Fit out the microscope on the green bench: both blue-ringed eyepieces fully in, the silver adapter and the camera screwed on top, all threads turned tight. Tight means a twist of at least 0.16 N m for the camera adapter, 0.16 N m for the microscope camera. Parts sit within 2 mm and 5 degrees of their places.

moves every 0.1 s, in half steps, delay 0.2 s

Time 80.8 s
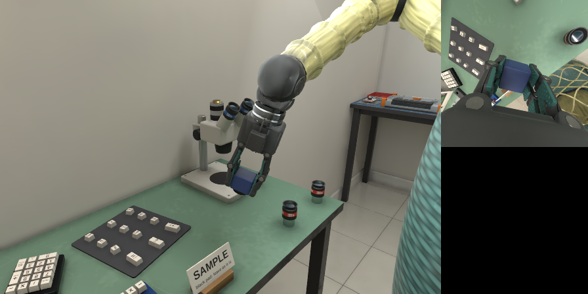C521 R516572403469594512591533474043e617479470

R492410553540460518500e576468488
R490410557540460509500e568466485
R488412560538460497500e561466481
R491418564538462489500e550470481
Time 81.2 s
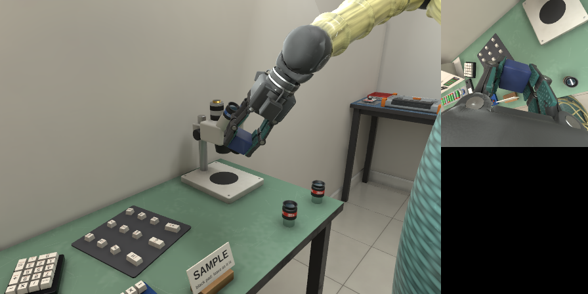C521 R514553414448582524586550514043e635472468

R490422566534462482500e540476483
R489430568530462478500e530482487
R490440572522464470500e515488491
R491448575514466464500e497494497
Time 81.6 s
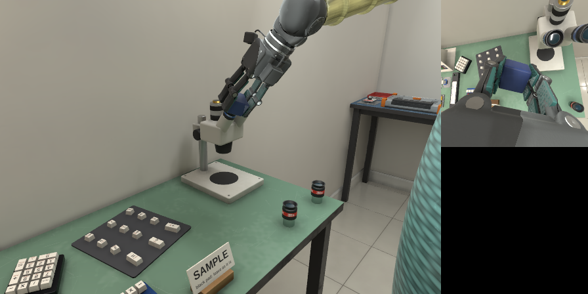C521 R512535428448580529580534550043e646466464

R491458575507466459500e481500503
R490468577503466460500e467506505
R488480576496468459500e457514509
R490488577491470461500
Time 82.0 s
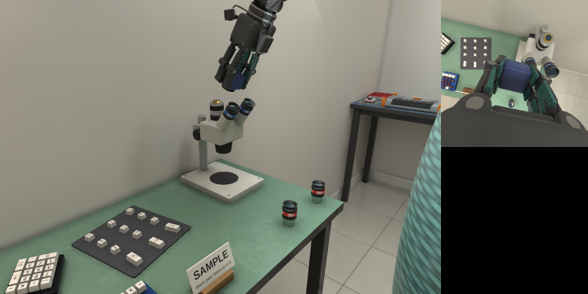C521 R510525444464590524568509572043e647465464

R489496574490472465500
R490504570488472468500
R491512564489476475500
R491516559491480481500e460530515
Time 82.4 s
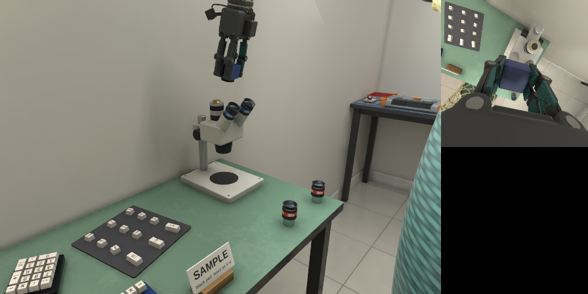C521 R508522461486598510551499586043e637468466

R494520548493484486500
R495524535495486491500
R496524523498490495500
R496522514499494497500
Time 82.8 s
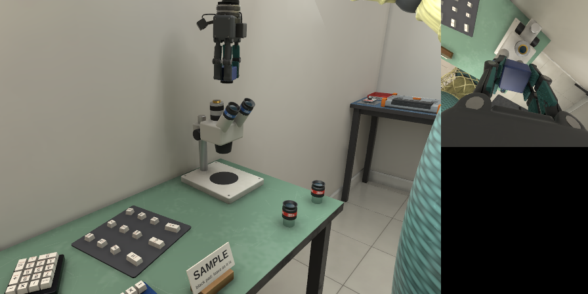C521 R507526473498600501538500593043e628474469

R497516507500496500500
R498510504500496500500
R502504501
R500502500
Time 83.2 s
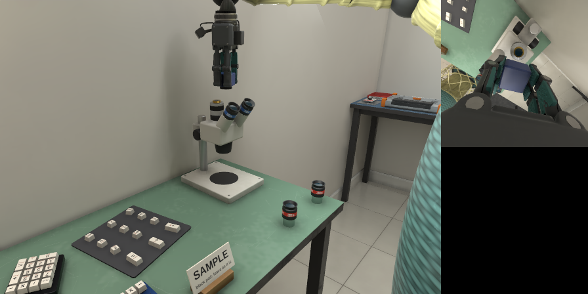C521 R506531476499600500533500594043e626477470

hold
R500500500
hold
hold
hold
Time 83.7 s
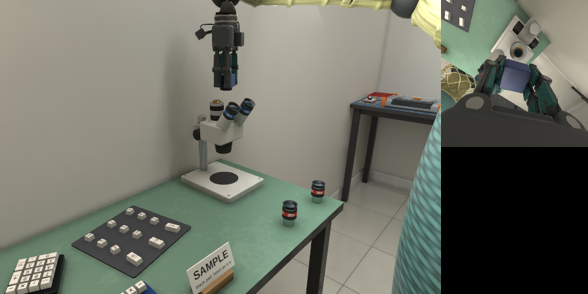C521 R507531476499600500533500595043e626478470

R496500500
R490504502
R480512506
R470520508
R470528508
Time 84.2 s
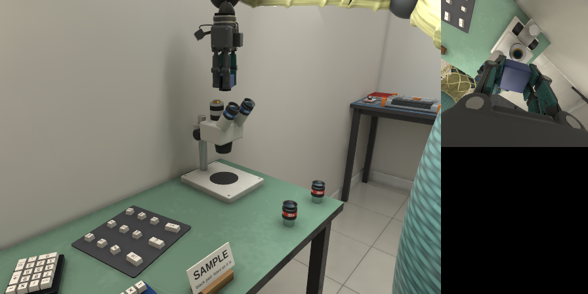C521 R505532476499600500533500595043e625478470

R475530506e476518505
R486522502e485514504
R495512502e494508504
R500508500500500500500
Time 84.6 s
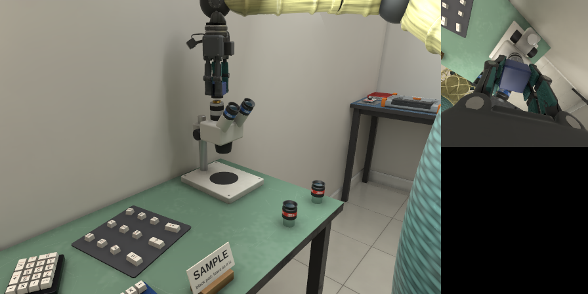C521 R499538478500600500533500595043e619481471

R501508498
R500508500
R500504500
R501504498
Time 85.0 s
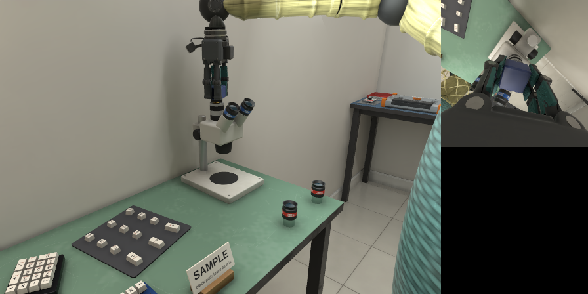C521 R499540478500600500533500595043e619482471

R499502497
R499496497500506500500
R499488497500510500500
R501488498500508500500
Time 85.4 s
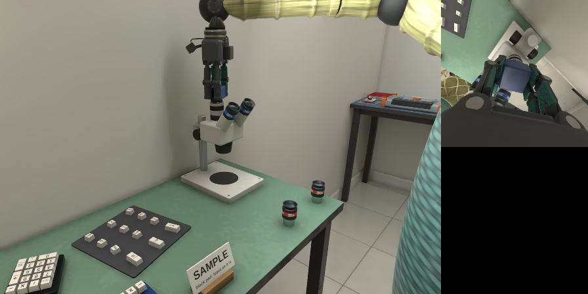C521 R499540478500600500533500594043e619482471

hold
hold
R498492499500544500500e498490495
R498498499500590500500e497478488
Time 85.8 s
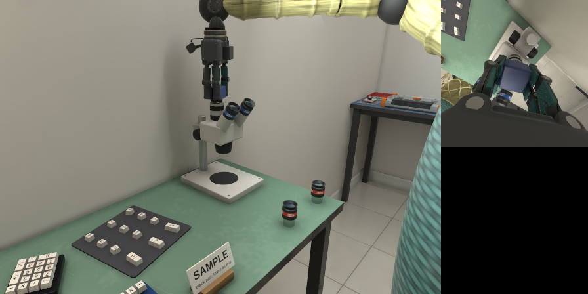C521 R499540478500600500537500593043e619481471

R498500499500608500500
R498500499500610500500e497466481
R498500499499610502500
R498500499499608502500e498466479
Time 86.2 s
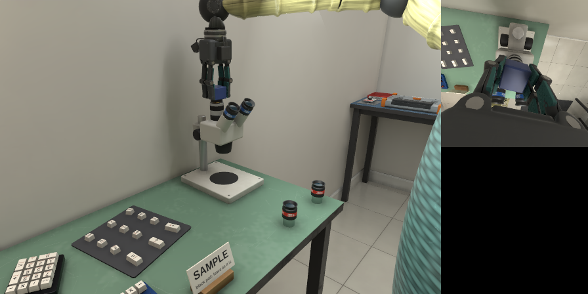C521 R499540479500600500585500553043e618477469

R498500499499608502500
R498500499499608502500e496466479
R499500497499610502500
R499500497499610502500e494464473
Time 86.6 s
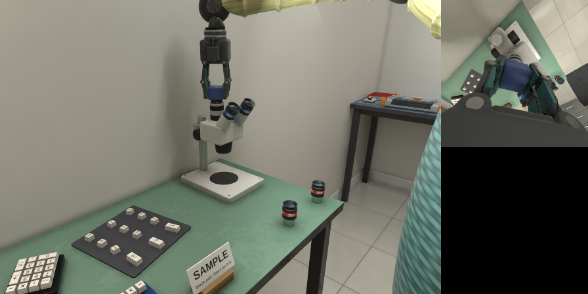C521 R499540479501600500597499474043e617469464

R499500497499608502500
R499500497499610502500e491460467
R499500497501612503500
R499500497501614503500e486458463
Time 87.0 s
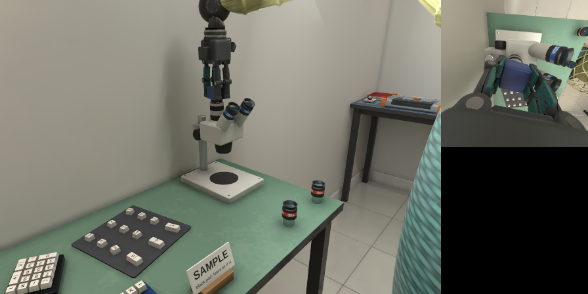C521 R500540479501600500547499412043e615461458

R499500497501614503500
R497500497501614503500
R497500497501614503500e477458453
R497502497501616503500
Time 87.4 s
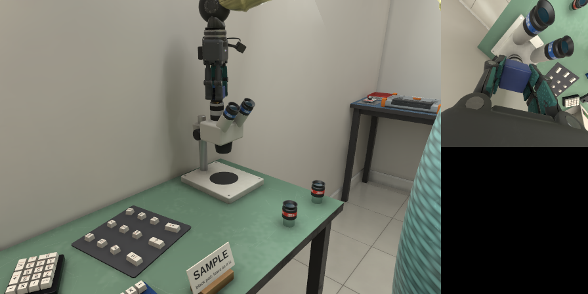C521 R500540478501600500464500407043e611452450

R497502497501618503500
R497502497501620503500e464460438
R497502497501618503500
R496502498501618503500e459468436
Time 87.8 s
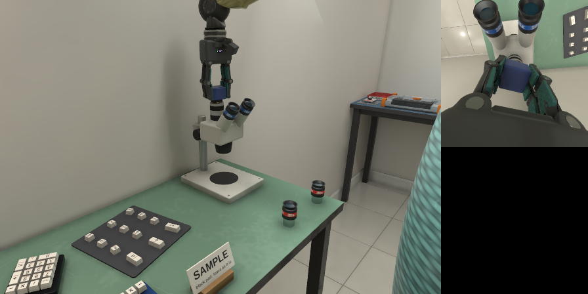C521 R499540478501600499405500468043e605443438

R496502498502618501500
R496502498502618501500e450474430
R498502499502620501500
R498502499502620501500
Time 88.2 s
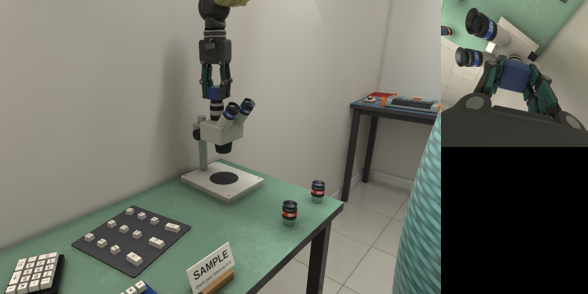C521 R499540478500600499416501554043e595436424

R498504499502620501500e441490426
R498504499502620501500
R498504499502616501500e440502429
R498504499503582499500
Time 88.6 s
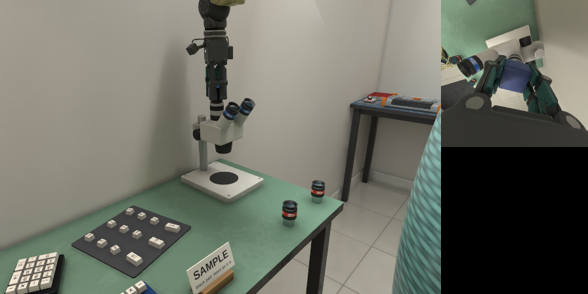C521 R499540478500600499490501599043e583433409

R498504499502536501500
hold
hold
R498504499503498499529
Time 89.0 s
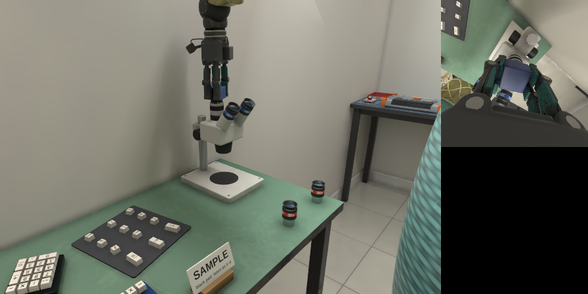C521 R499540479500600499538501592043e575433399

hold
hold
hold
R501498498500488500500
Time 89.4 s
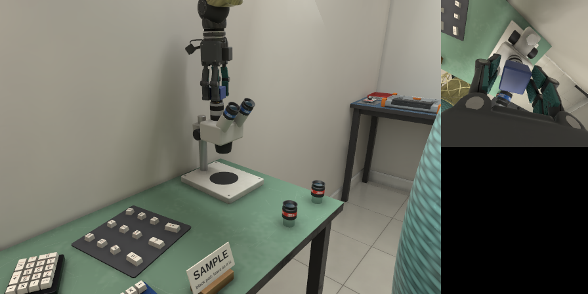C521 R499541479500600500538500593072e574433399

R501500498500450500500
R500500500500414500500e548496554
R502500501498394499500
R502498501498386499500
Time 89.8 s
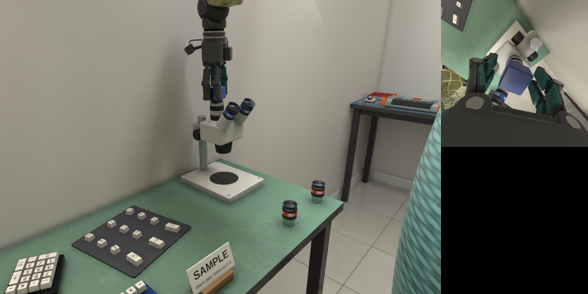C521 R499541478500600500513499599072e576433401

R498498499500382500500e561508575
R498498499500380500500
R502500501500380500500e557522574
R500500500500382500500
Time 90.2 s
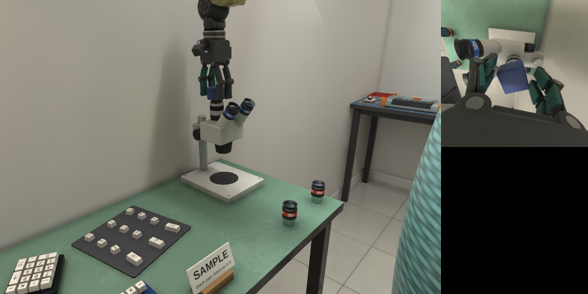C521 R499540478500600500433500574072e589433416

R498498499500382500500e548530570
R499498497500382500500
R500500500501382498500e540538566
R500502500501382498500
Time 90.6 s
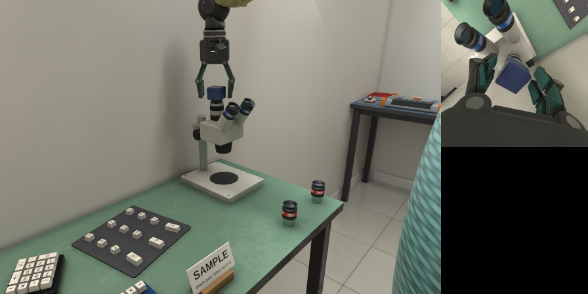C521 R499540478500600500400500494072e600439431

R500500500500380500500
R501498498500380500500e532544556
R500500500500384500500
R500502500501386498500e522546549
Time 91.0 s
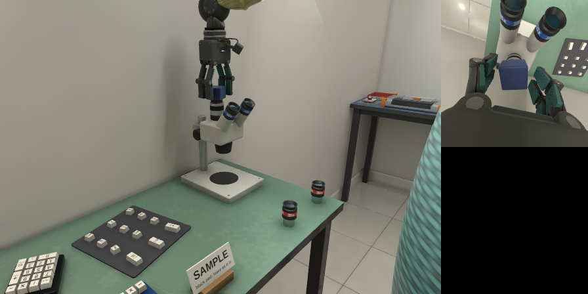C521 R499540478500600500443500418072e608447444

R498500499501388498500
R499498497500388500500e517544540
R501500498500388500500
R500502500501392498500e511542534
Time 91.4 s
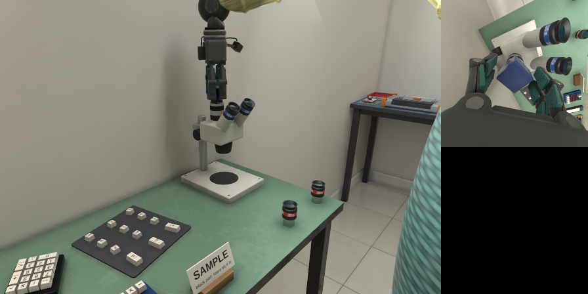C521 R499540478500600500525500403072e613456454

R500500500501402498500
R498500499500416500467
R501500498500446500500
R500500500500480500500
